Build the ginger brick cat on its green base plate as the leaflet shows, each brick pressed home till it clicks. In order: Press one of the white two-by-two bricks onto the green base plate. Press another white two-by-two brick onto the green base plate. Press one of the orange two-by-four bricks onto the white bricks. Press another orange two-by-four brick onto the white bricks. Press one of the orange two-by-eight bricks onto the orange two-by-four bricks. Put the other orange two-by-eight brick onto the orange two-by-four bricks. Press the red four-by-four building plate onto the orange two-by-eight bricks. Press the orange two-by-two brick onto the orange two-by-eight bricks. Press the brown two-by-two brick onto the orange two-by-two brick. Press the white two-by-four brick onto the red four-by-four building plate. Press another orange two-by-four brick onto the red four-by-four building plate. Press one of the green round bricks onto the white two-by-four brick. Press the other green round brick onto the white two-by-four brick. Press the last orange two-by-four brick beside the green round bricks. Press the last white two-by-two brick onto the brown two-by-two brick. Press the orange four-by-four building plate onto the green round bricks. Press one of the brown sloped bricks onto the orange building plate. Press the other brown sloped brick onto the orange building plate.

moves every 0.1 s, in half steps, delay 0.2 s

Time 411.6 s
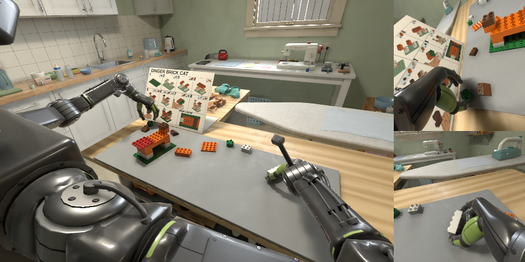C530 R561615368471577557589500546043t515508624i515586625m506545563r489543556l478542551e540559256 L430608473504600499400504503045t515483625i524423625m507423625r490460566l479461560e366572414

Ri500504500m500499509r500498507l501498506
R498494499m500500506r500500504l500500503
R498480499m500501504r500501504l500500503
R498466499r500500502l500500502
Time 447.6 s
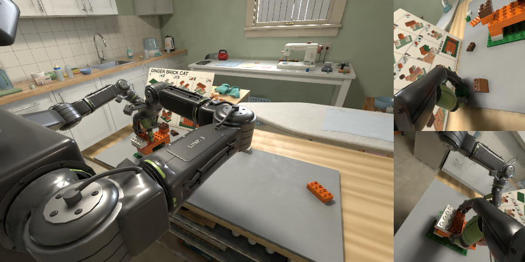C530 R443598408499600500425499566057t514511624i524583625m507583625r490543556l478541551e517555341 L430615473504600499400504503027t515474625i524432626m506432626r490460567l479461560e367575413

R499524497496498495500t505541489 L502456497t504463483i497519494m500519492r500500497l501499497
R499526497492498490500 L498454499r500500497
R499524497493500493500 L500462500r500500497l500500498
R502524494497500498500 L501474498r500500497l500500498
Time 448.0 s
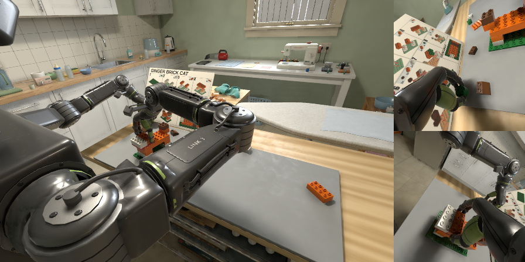C530 R443599408500600500425500566057t514511624i524583625m507583625r490543556l478541551e517555341 L430608473504600499400504503023t515471624i524433625m506433625r490460563l479461557e367572414

R503524492504500508500 L502486497
R506524492510500514500 L501494498r500499497l500499498
R505522493506500509500
R505522496
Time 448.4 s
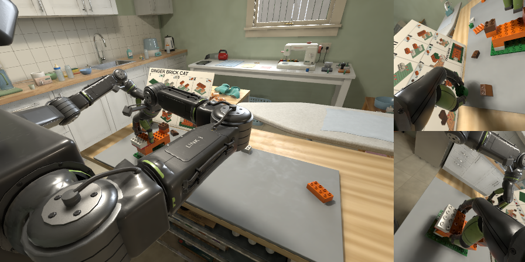C530 R443599408499600501425499566057t515510624i524582625m507582624r490543556l478541551e517556341 L430603473504600499400504503023t515471624i524433625m507432625r490460559l479460554e367569415

R501522498493500493500 Lr500499498l500499498
R501522498487500486500
R502522497491500492500
R503520495499500502500 Lr499498499
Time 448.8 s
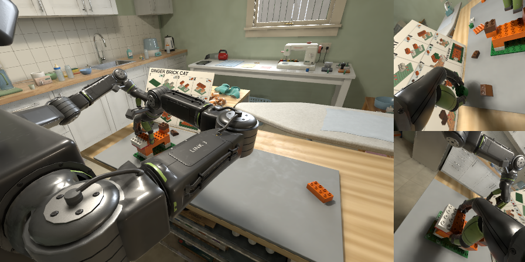C530 R443600408497600503425496566057t515510624i524582625m507582624r490543556l478541551e518557340 L430602473504600499400504503023t515471624i524433625m507432625r490459557l478459552e367569415

hold
R502518494500500500500
hold
hold
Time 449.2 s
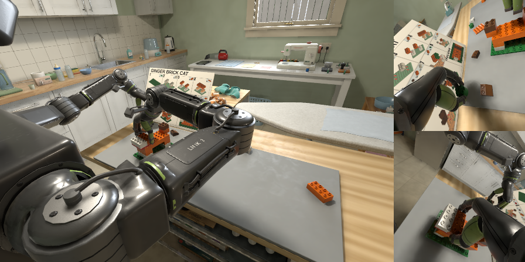C530 R443600408498600501425498566057t515510624i524582625m507582624r490543556l478541551e517557341 L430603473504600499400504503023t515471624i524433625m507432625r490457556l478459551e367569415

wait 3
L501496496
hold
L499498497
hold
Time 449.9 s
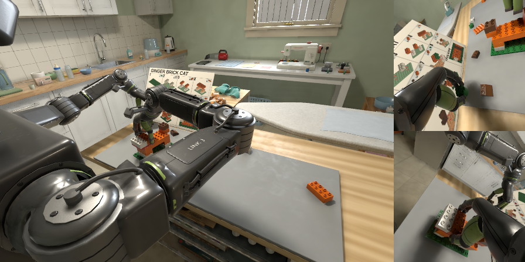C530 R443600408499600501425498566057t515510624i524582625m507582624r490543556l478541551e517557341 L430602473504600499400504503023t515471624i524433625m507432625r490457556l478459551e367569415

hold
R503512495t501522497i499490499m499490498 Lt503467486i497518494m499518493
R503506495t500501500i500499500m500499500 L501498496t503469487i497517494m499517493
Rt500498500i500502500m500502500 L501494484500504500500t503470488i497516495m499516494
R503504495t500496500i500504500m500504500 L504490466500510500500t503471489i498516495
R501496496t500489499i500510500m500510500r500499502l500499501 L505484440500516500500t503472489m500515494
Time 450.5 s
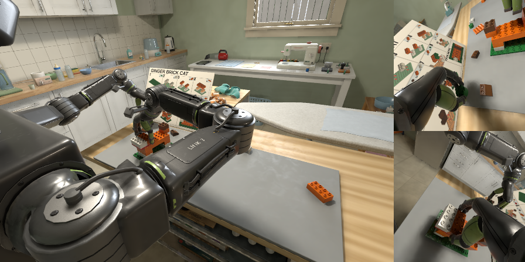C530 R443600408499600501425499566060t515509624i524583625m507584624r490543556l478541551e517556341 L429603473504600499400504504024t515471624i524433625m506432625r490457556l478459551e366570415

R501486496t500490500i500512500m500512501r500496503l501497503 L506478417500522500500i498515495e460512492
R502468497t500494500i500506500m500507501r500499505l501498505 L507476405500526500500
R511450498500502500500t500500501i499500500m499500500r500499504l500499503 L507476402500528500500t502473490
R542446502500510500500m500497500r500500507l500500502e517468485 L508476401498528499500e487508498
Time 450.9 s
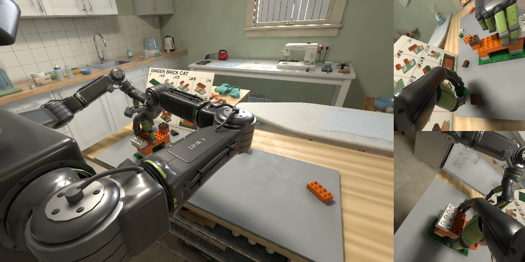C530 R443599408499600500425499566081t515499624i524595625m507595625r490541558l478539553e517556341 L431599459504600499402504518024t515471624i524433625m507432625r490457556l478459551e359572413

R573452507500516500500t500507500i500494500m500495500l500500504e530472470 L508476401497528501500e480506494
R593474506500518500500t500511500i500487500m500488500e535488463 L508476401498528499500
R603496506500520500500t500511500i500487500m500488500e537504460 L508476401498528499500e491506496
R606510508500520500500t500511500i500489500m500488500e536512459 L506474400499528502500
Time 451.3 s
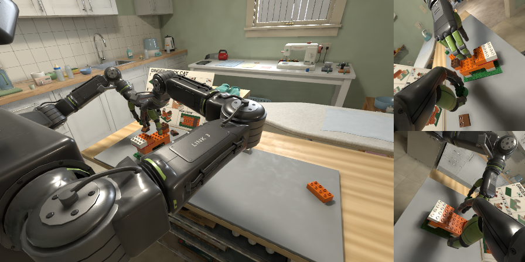C530 R455589409499600501431499572073t515503625i524590625m507591625r490540565l478539557e521550337 L432595437503600499408503538024t515471624i524433625m507432625r490457556l478459551e353574411

R604514511502518501500t500503500i500495500m500495500e529512464 L508474404500528500500t503473490i498514496m499514495
R604522508500518500500t500503500i500497500m500496500e527516465 L507486405497528501500
R604516508500520500500t500503500 L506486414497524501500
R604520508500520500500t500499500i501500500m500499500 L505500436498516499500
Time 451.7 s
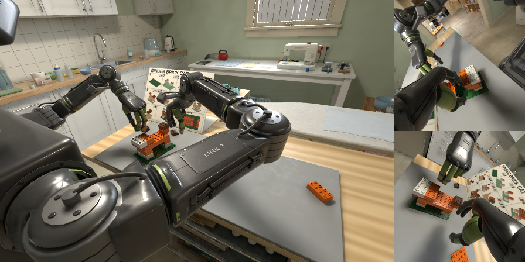C530 R478591412498600501442498582050t515513625i524578625m506579625r490540566l478539559e529552328 L433590416503600498418503557024t515471624i524433625m506432625r490457556l478459551e351575411

R604520508501518498500t500507499i500496500m500496499 L503510461498508499500
R602520507501518498500t500501500i500500501m500499500 L501512481
R601520509500520500500t500509499i499496500m500496499r500500499 L500510493
R601524509500520500500t500499500i500502500m500502500r500500501e505510489 L501506498
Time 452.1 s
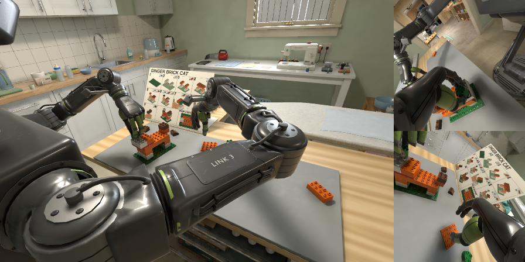C530 R501596414499600501455498589044t515517624i524575625m506576625r490540566l478539559e534555321 L434591404503600497424504565024t515471624i524433625m506432625r490457556l478459551e352577410

R599526508501520498500e504506491 L500502500
R584532505501518498500m500503501r500500501
R565536504501514498500
R539532503501508498500
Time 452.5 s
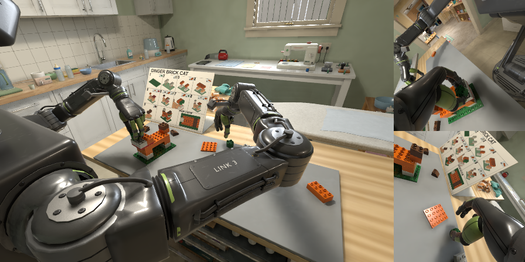C530 R523602416499600502469498595044t515518624i524577626m506576625r490540566l478539559e535557318 L434592404503600497424504565024t515471624i524433625m506432625r490457556l478459551e352578410

R513522502
R501512498
R498504499
hold
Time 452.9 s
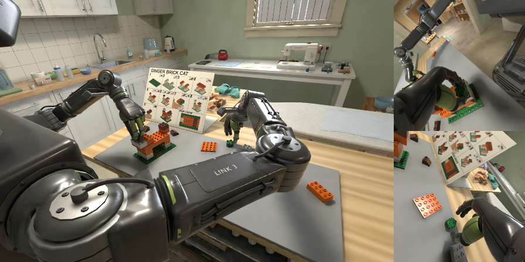C530 R531608417499600502473498596046t515517624i524577626m506577625r490540566l478539559e535561318 L434592404503600497424504565024t515471624i524433625m506432625r490457556l478459551e352578410

hold
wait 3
R496496499
hold
hold
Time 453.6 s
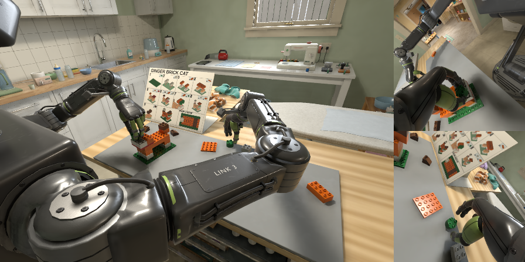C530 R531609417499600502473498596046t515517624i524577626m506577625r490540566l478539559e535561318 L434592404503600497424504565024t515471624i524433625m506432625r490457556l478459551e352578410

hold
R494510498 L498498499
R490522500t500501500 L497498501
R493524500t501508499i500496499m500496499r500500499 L498500503
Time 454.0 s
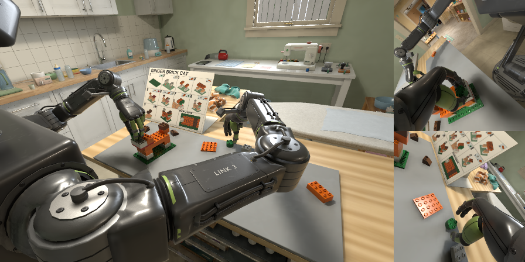C530 R530609417499600502473498596046t515517624i524577625m506577625r490540566l478539559e535561318 L434592404503600497424504565024t515471624i524433625m506432625r490457556l478459551e352578410

R497520498t500503500i500497500m500497500 L498500506
R499514497t501510499i500495500m500495499l501500499 L496502502
R498506499t499502500m500496500l501500500 L497502498
R500502500t500502500i500495500m500495500r500500501 L499502494
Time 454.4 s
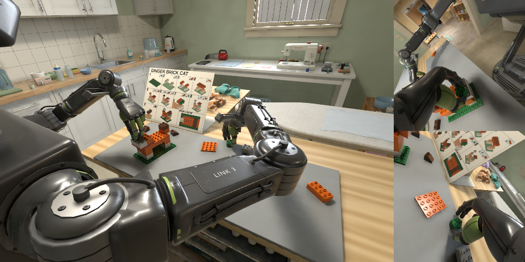C530 R529614417499600502473498596038t515521624i524574625m506574625r490540566l478539559e534564319 L434592405503600497424504565024t515471624i524433625m506432625r490457556l478459551e352578410

R498502499t499501501i500495500l500500501
Rt500502501i500495500m500496500 L502500497
R499498497t500503500i500495500m500495500 L504500498
R501494496t500501500i500495500 L502500501
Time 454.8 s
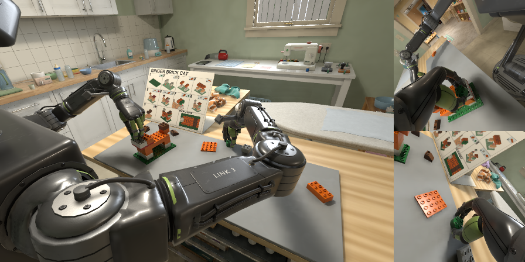C530 R529615417499600502473498596029t515525624i524569625m506569625r490540566l479539559e534565319 L434592404503600497424504565024t515471624i524433625m506433625r490457556l478459551e351578410

R501490498t500507498i500497499m500498499r500500499 L499502502
R501478498t502519495i499494498m500495497r500500497l500500498 L498502499
R498466499t503529490i498490496m499490495l501500497 L498504496
R498454499t503528490i498487496m499488495r500500497 L498510496
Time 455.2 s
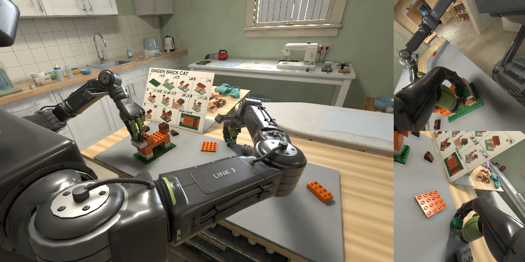C530 R529614417499600502473498596026t515525624i524566625m506567625r490540566l479539560e534564319 L434592405503600497424504565024t515471624i524433625m506433625r490457556l478459551e352578410

R498452499i498486496m499487495r500500497l501501497e501476503 L499516497
R498462499t502526491r500500497e501476503 L499518497
R501476498r500500497l500500498 L499516497
R501488498r500500497l500500498 L499516497
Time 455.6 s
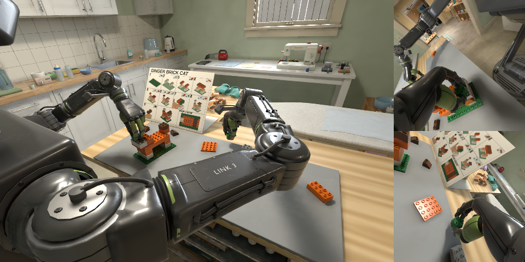C530 R529605417499600502473498596024t515528624i524567625m505568625r490540562l479540556e535560319 L434593405503600497424504565024t515471624i524433625m506433625r490457556l478459551e351579410

R500492500 L499518497
Rt503526491r500501497l500501498
hold
hold
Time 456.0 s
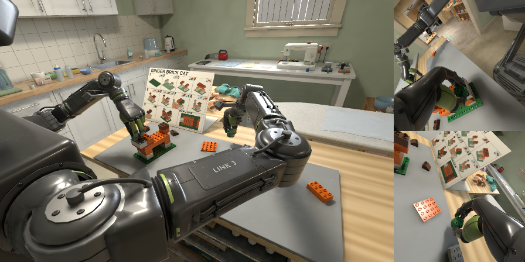C530 R529603417499600502473498596024t515528624i524566625m505567625r491540559l479540554e535558319 L434594405504600497424504565023t515471624i524433625m506433625r490457556l478459551e351579410

Ri498486495r499501499l500501499
hold
R500500500
Rr500501499l500501499
hold
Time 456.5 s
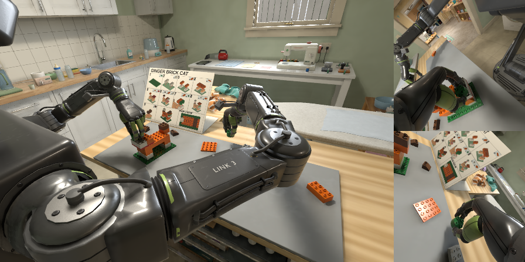C530 R529603417499600502473498596024t515528624i524566625m505567625r490542557l478541552e535558319 L434594405504600497424504565023t515471624i524433625m506433625r490457556l478459551e351579410

hold
R485494497500504500500 L499510497t501486496i499507498m500507498
R467490492500510500500 L499502497t501500500i500501500m500501500
R441484486500520500500 L499502497t500502500i500498500m500498500
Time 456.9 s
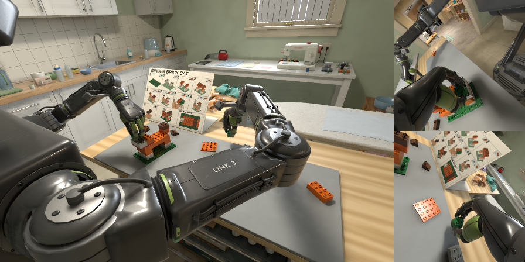C530 R529603417499600502474498596023t515528624i524566625m505567625r490542556l478542551e535558319 L434594405503600497424504565024t515471624i524433625m506433625r490457556l478459551e351579410

R419478480500526500500 L498500499t500504500i500496500m500496500
R405472479500530500500 L497496498t500510500i500490500m500490500r500501502l500501501
R401472478499532502500 L498488499t500510500i499489500m500490500r501503503l501503503
R401474478499532502500 L499468502t500507500i499494500m500495500r500502506l501502505
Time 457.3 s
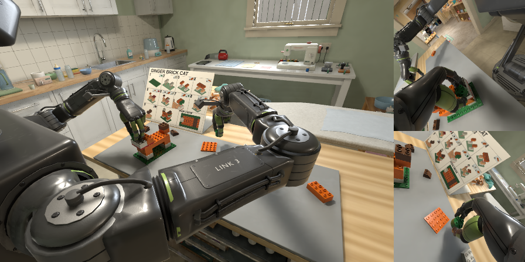C530 R517600415500600502487498599023t515528624i524566625m505567625r490542556l478542551e537555316 L434594405503600497424504565029t515475624i525431625m506431625r490457556l478459551e351579410

R400474480500532500500 L498454513500498500500r500501504
R401474478500534500500 L494468547500496500500i500501500r500500503
R401476478499534502500e461468556 L489492582500494500500r500500502l500499503
R400476480497532501500e451468564 L485516599500492500500r500500502l500500504
